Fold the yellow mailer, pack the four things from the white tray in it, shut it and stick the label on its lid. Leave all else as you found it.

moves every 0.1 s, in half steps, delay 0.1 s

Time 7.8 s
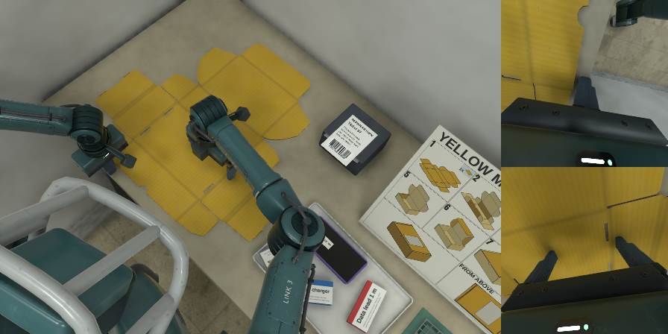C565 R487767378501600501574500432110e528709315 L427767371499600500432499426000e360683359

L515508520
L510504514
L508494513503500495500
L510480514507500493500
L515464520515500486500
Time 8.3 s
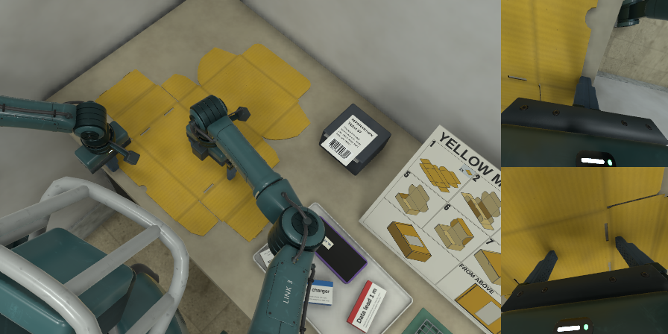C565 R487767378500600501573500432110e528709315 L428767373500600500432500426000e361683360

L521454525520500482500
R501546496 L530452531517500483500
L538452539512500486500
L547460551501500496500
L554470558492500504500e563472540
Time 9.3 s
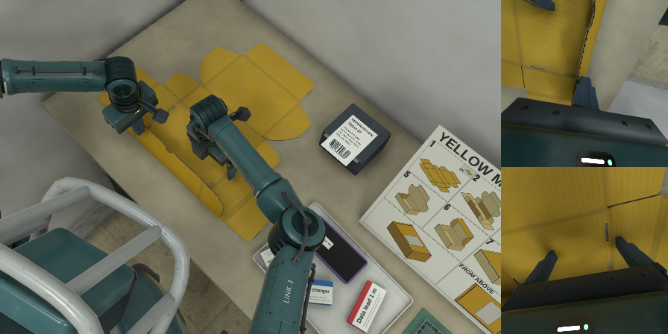C565 R488767378501600501573500431110e528709315 L445754391500600500432500427000e376677367

L527550534
L515548523
L510548517
L507546515
hold
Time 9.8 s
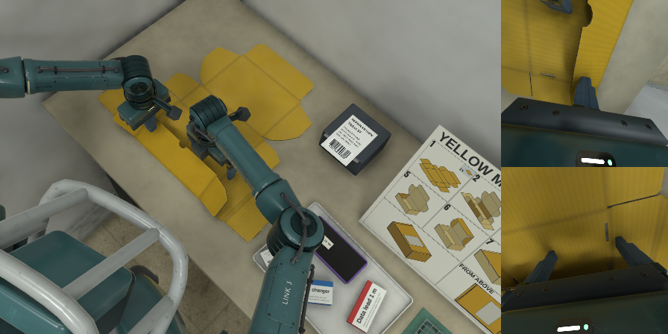C565 R488767378501600501573500431110e528709316 L450760396500600500432500426000e384681371

hold
hold
hold
hold
hold
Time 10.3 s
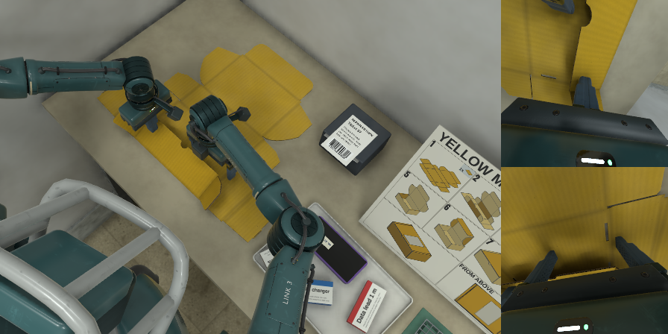C565 R488767378501600501573500431110e528709316 L450761396500600501432501427000e384682371

hold
hold
hold
hold
hold
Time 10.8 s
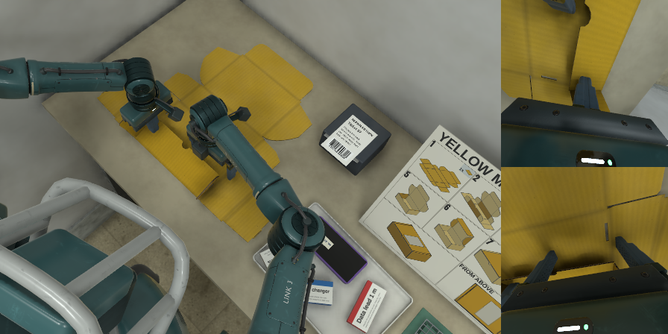C565 R488767378501600501573500431110e528709316 L450762397501600501432501427000e385682371

R499544494 L498516503499498502500e504496501
R499540494 L491500499499494502500
R499536494 L484482491496484502500
L472468480492450501500
L464462467490414500500e451482482
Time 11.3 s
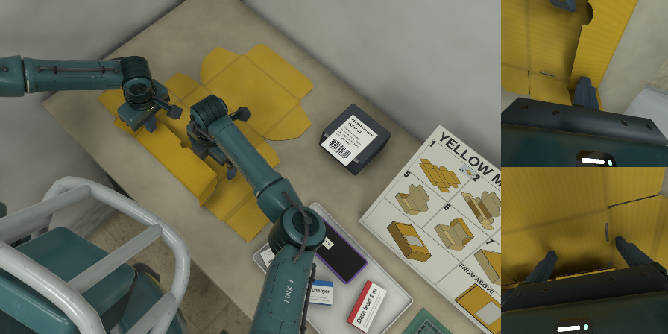C565 R488767378500600501573500431110e528709315 L448758394500600499444499417000e381679370

L455470460490394500500e439482476
L447482457488390499500e436488472
L441500466488388499500
L437514478488390499500
L438526498488398499500
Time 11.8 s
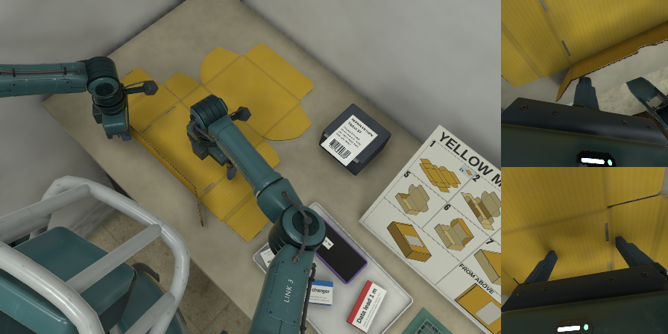C565 R488767378500600501573500431110e528709315 L434754385506599492537490407000e364678362

L444532517490410500500
L464524548493444500500e490504493
L487512574497478500500
L516502585
L540504575
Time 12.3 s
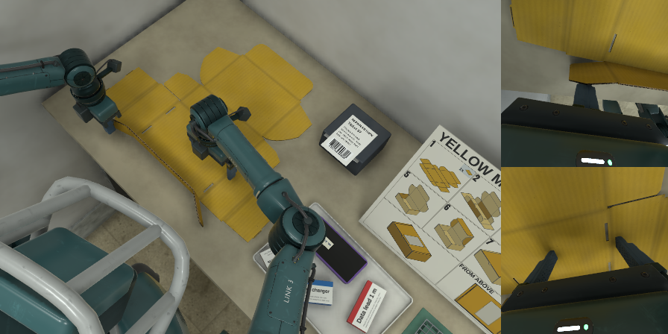C565 R488767378501600501573500431110e528709315 L427758397510599491572486432000e363680361

L565504553
L578504531
L583502500
R496536495 L588504472e551494519
L569506444e532488510
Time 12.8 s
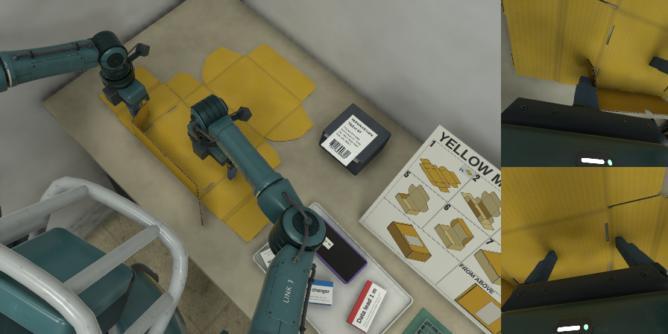C565 R488767378501600501572500430110e528709315 L445758402510599491572486432000e380680369

L543504432
L516504436
L502502452
L496502475
hold
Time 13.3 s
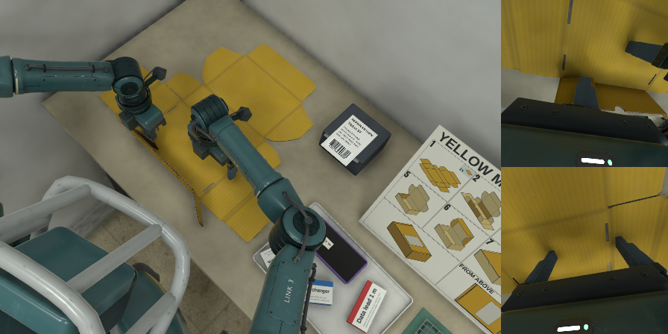C565 R488767378501600501572500431110e528709315 L450758388510599491572487432000e379678369

hold
hold
hold
L514504539500500503500
L529504577505500503500
L539502594507502505500e571500518
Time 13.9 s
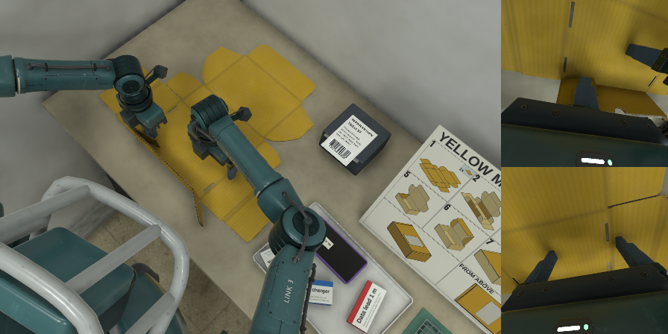C565 R488767378501600501572500431110e528709315 L453758395509599492572488431000e384679370

L537504590508502506500
L522502597508500506500
L502504602508500506500
L488504607509500504500
L486504606509502504500
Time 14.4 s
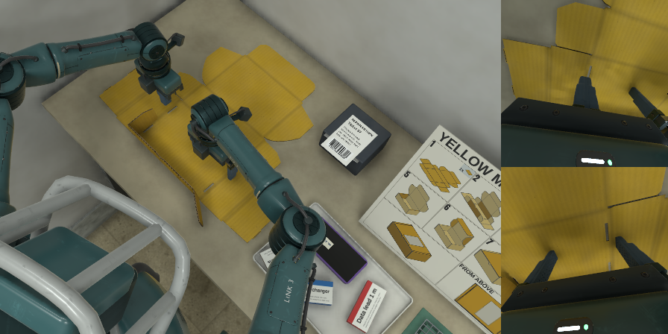C565 R488767378501600501572500431110e528709315 L456758419504600499572496430000e399683373

L488510600507502505500
L492516590507500505500
L493526569508500503500
L496538544508500503500
L498544523
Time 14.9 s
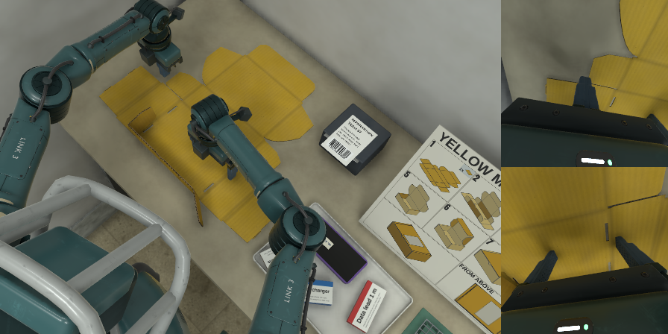C565 R488767378501600501572500431110e528709315 L454762437502600504571502430000e414690373

L503538510
L508524499
L514514490
L518512486
hold
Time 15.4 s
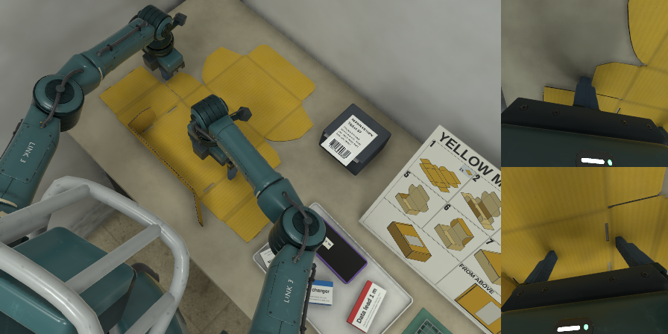C565 R488767378501600501572500431110e528709315 L455767437500600506572504430000e418695372

L512504494
L512490494e494484501
L516470487e491464506
L527450480e482458504
L538448468497502498500e484460506
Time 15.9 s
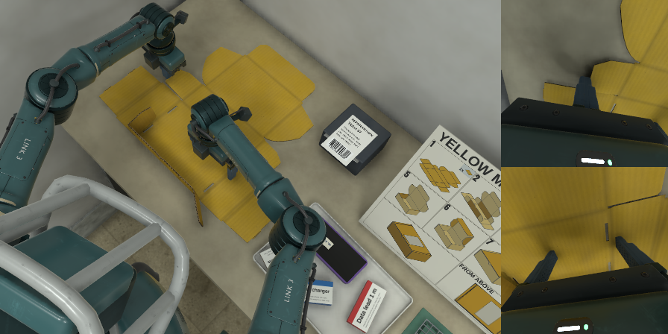C565 R488767378501600501572500431110e528709315 L456760436500600507572505431000e415689373

L547458458e486464502
L556474449493502495500e494472501
L562496444489502492500e500488497
L557512447488500489500e504496501
L551516453488500489500e501506498
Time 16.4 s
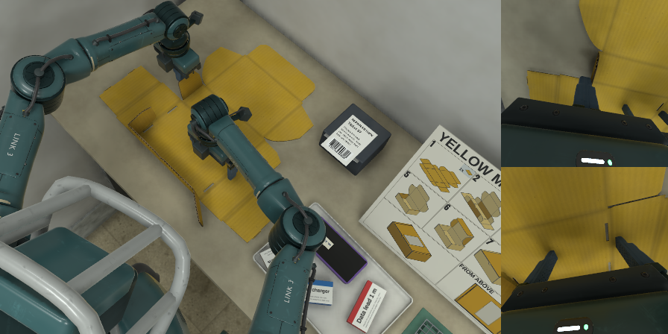C565 R488767378501600501572500431110e528709315 L469753424504600502571499430000e414682373

L546530456488500489500e506516499
L540546465488500489500
L527552475491500491500
L516546487
L508532496
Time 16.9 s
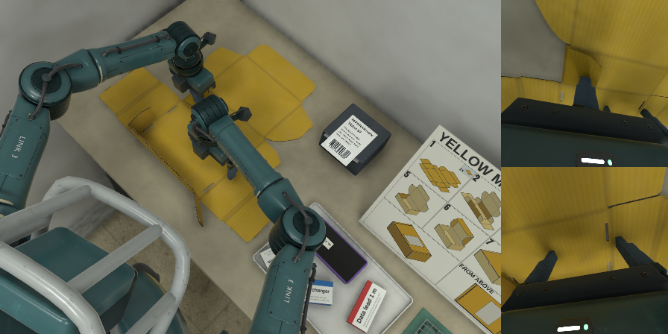C565 R488767378501600501572500431110e528709315 L477763416511599495571488430000e416688373

L503518500498500499500
hold
hold
hold
R496514492499494502460
R498490489500494503460 L499502502500500500500
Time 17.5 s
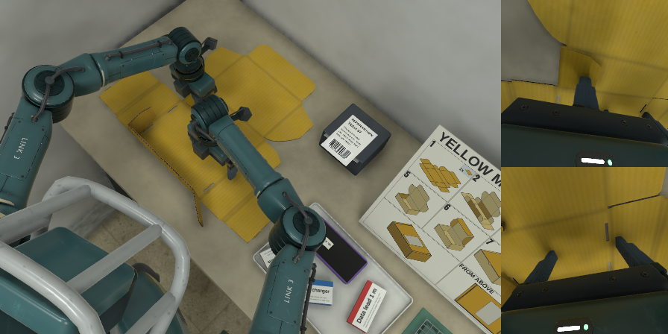C565 R488767378501600501572500431110e528709315 L478764415512599495571488430000e416689373

R499452484501496506460 L492492497507500497500
R502412487504500505460 L483478490515500493500
R497404473504500505460 L468466480522498486500
R490414456502500504460 L456462472527498482540e392444497
R482434436502500504460 L444472472531498480540e384452487
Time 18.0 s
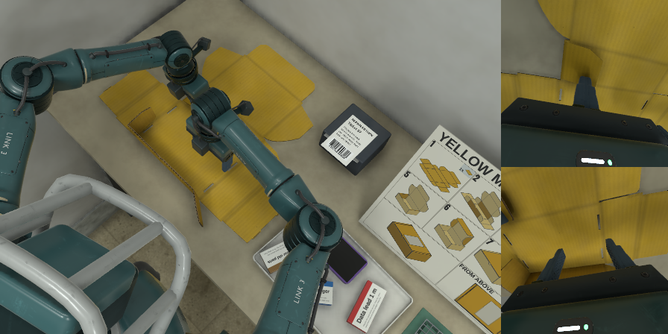C565 R487753375497600503573504432072e535704314 L474760413517599504570491430000e404684373

R473450420503502502460 L436484479531498480540
R466468410503502502460 L433506491531498480540
R463478407502502504460e528496485 L438520505529500479539
R463502407502502504464e525500486 L454532502520500485500
R464524416502502504500 L475534494509500494500
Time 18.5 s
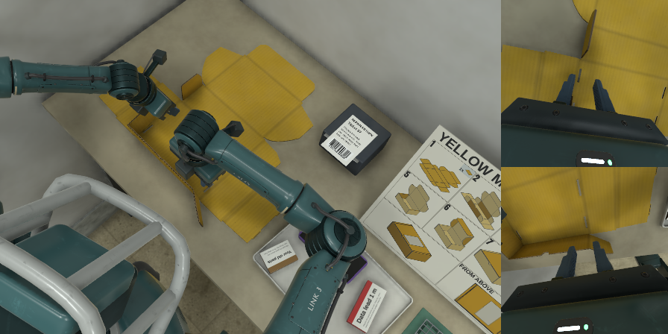C565 R479740352494600507572509431023e546702310 L457759410534588533571499430044e374680367

R473558442501500506500 L493532495503500500500
R486584471501502506500 L505526506
R495584489502502504500 L509522511
R504564498 L509518511
R532536500 L504526505
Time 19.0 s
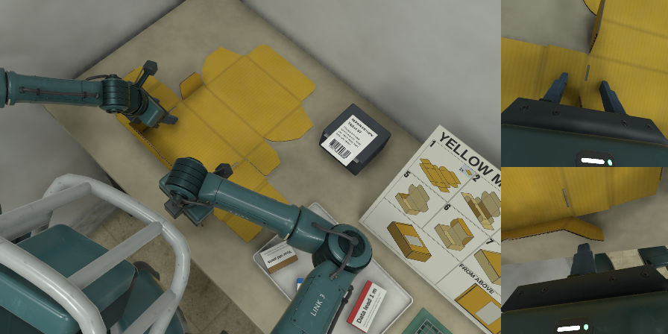C565 R475756342490599510570514430000e548711305 L457765411535587536571500430060e375682368

R562514502 L502536504
R579504519 L500538503
R575504543499500502500
R552502569 L499538502
R530502582
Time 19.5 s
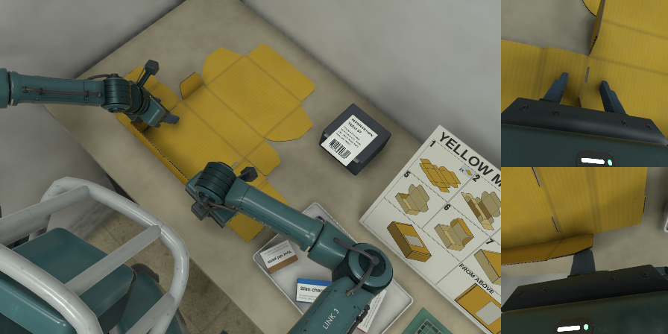C565 R488759345490599510570514430000e557710299 L457765411535587535571500430060e376683368

R498502586
R471502582
R444500566
R430502546
R433502521
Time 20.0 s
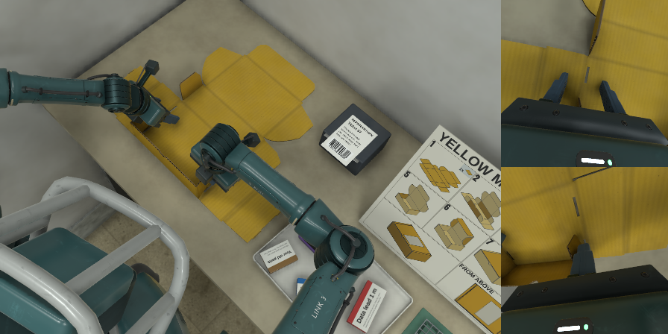C565 R486759364490599509570514430000e546708308 L457765411535587535571500430060e376683368

R449502506
R474502499
R490502500
hold
hold
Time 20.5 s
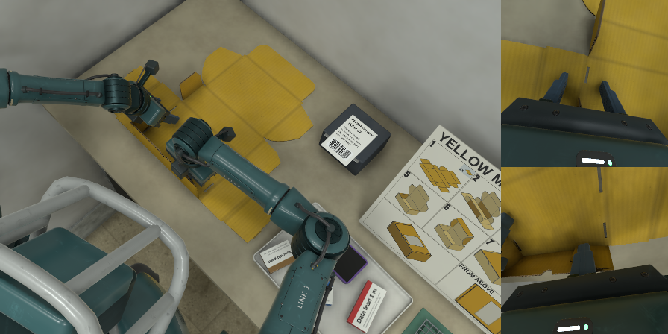C565 R475758365490599510570514430000e538708312 L457765411535587535571500430060e376683368

hold
hold
R501504506
R501506508
hold
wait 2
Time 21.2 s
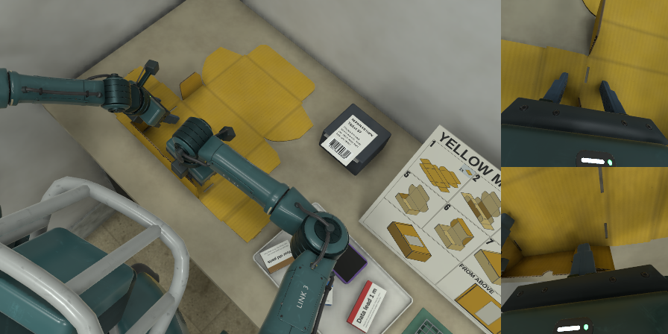C565 R475759366490599510570514430000e538708312 L457765411535587535571500430060e376683368

R538504519497500498500
R573504535495500497500
R592504543495500494500e520492492
R590504539493500493500
R594504523493500493500
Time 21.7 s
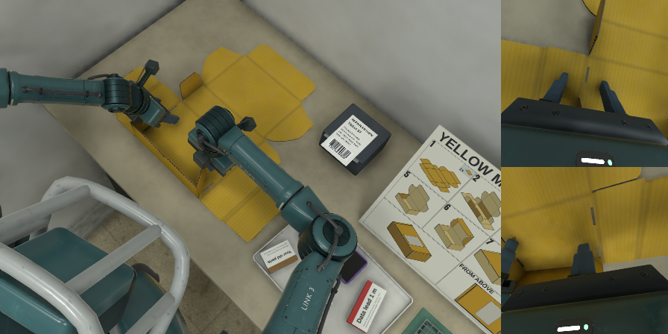C565 R491759373494600506571509430000e541706311 L457765411535587535571500430060e376683368

R601502506493500495500
R604502495493500495500
R602504494493500493500
R601512496493500493500
R596522497493500493500
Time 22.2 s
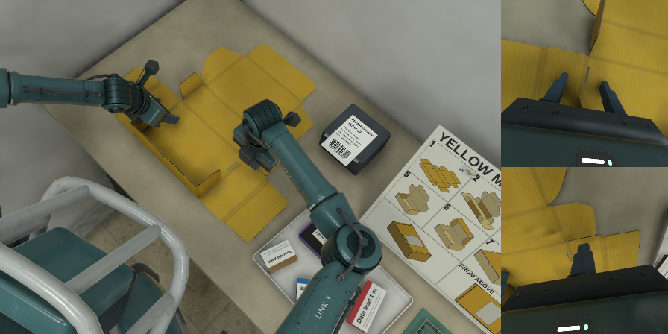C565 R518759372499600501571501430000e552704305 L457765411535587535571499430060e376683368

R567534499493500495500
R533544502495500497500
R509542504
R499532509
R490518515
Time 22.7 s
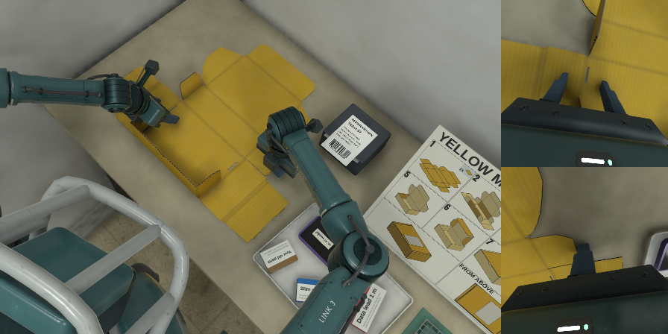C565 R527767371502600498571497430000e553706303 L457765411535587535571500430060e376683368

R483512520
R482514522
R487510515
R488498514
R486482517
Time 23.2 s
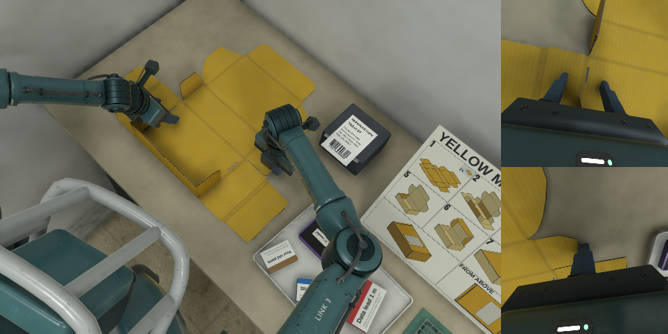C565 R526767372503600497571495429000e551706305 L457765411535587535571500430060e376683368

R477460525
R465446532
R454448541
R443460550
R435482557507498507500
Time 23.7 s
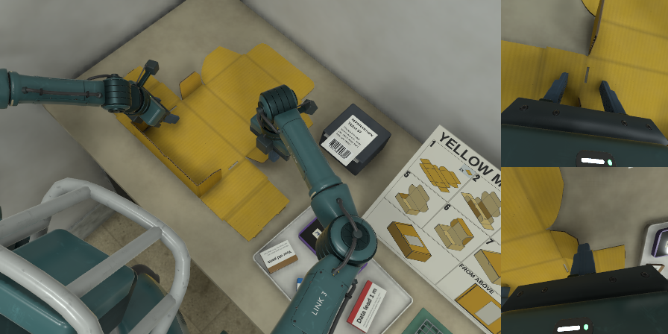C565 R521753378504600497570495429000e545698311 L457765411535586536571500430060e376683368

R436506560509498511500
R448512556511500513500
R452522554512500514500
R456538548512500511500
R466550537510500510500
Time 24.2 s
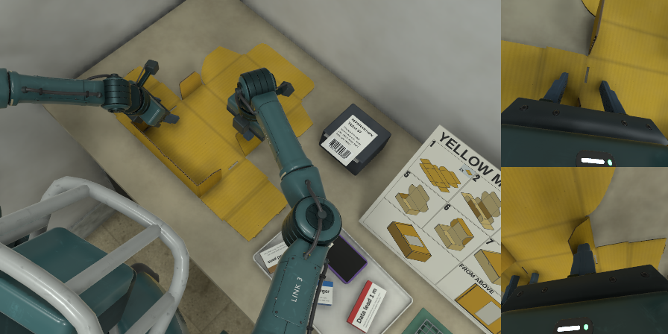C565 R507756390495600505571507430000e533699316 L457765411536586536571500430060e376683368

R477550525
R488540516503500502500
R496524509
hold
hold
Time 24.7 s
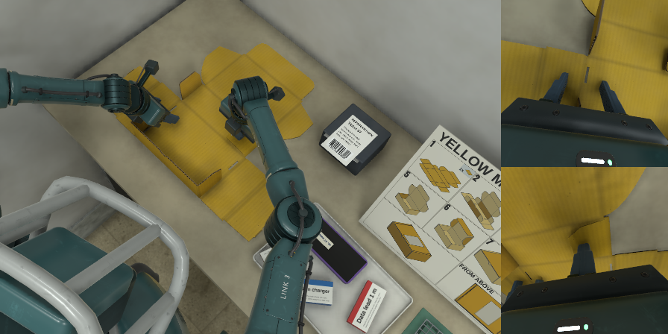C565 R503765394492599509571512430000e526703318 L457765411536586536571500430060e376683368

hold
hold
R502506504
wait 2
R511500513500500497500
R522490521500500490500
R535480530503500482500
R543474533503500478500
R555476527503500478500
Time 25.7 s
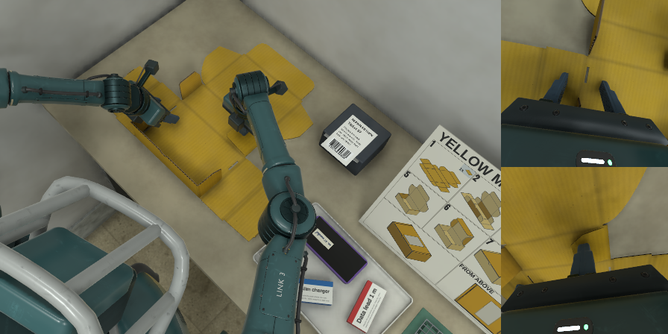C565 R508762398500599510572507431000e520699320 L457765411536586536571500430060e376683368

R558482514503500478500
R559490493
R547496475501500496500
R522494469501500498500
R492488473502500497500
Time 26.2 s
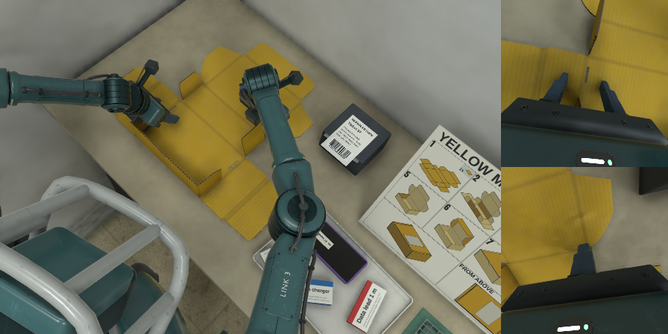C565 R521757398512598513572500431000e529697318 L457765411536586536571500430060e376683368

R476478478503500495500e535498485
R475474477503500495500
R468476472503500495500
R464480467505500493500
R459492464503498495500
